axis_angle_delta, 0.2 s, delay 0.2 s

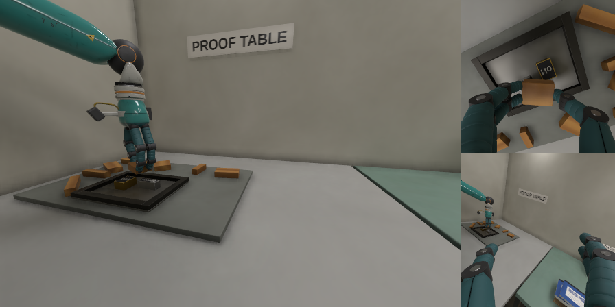R 355 -231 1268, 52 85 -7, 82 -47 33, 126, tips 0 -75 146, 12 74 147, -12 74 147. L 297 521 975, -1 -2 -100, -7 100 -2, 45, tips 0 31 146, 12 -31 147, -12 -31 147. Base. Head 46 13. Camera 173 67 1095, 68 70 -23, 72 -70 0

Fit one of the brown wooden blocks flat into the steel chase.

right position: 0.0 0.0 0.0
left position: -3.5 -1.0 0.0; rotation: -0.01 0.01 1.00 16.6; gripper: 3.0; thumb: 0.0 -1.0 -0.2; index: 0.0 0.8 -0.1; middle: 0.0 0.7 -0.1
base: 0.0 0.0 0.0
